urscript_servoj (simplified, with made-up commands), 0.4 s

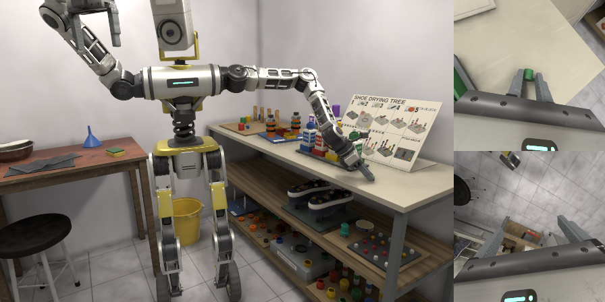R joints 155 31 -128 75 -41 107 68, 406 -225 1290, 0 0 -100, 57 82 0, 110. L joints 45 88 -87 90 -153 44 107, 360 649 799, 34 59 -73, 86 -50 0, 24. Torso joints 411. Base. Camera 1232 -77 1231, -94 20 -30, 22 98 -4
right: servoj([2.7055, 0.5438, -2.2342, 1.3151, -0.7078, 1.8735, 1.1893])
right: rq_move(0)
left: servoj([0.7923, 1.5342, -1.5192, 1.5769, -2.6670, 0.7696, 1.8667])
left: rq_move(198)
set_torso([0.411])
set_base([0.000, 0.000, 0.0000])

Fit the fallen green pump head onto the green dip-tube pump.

right: servoj([2.7043, 0.5422, -2.2341, 1.3133, -0.7077, 1.8736, 1.1890])
left: servoj([0.8082, 1.5721, -1.4907, 1.6152, -2.6149, 0.7900, 1.6145])
left: rq_move(212)
set_base([0.000, 0.000, 0.0001])
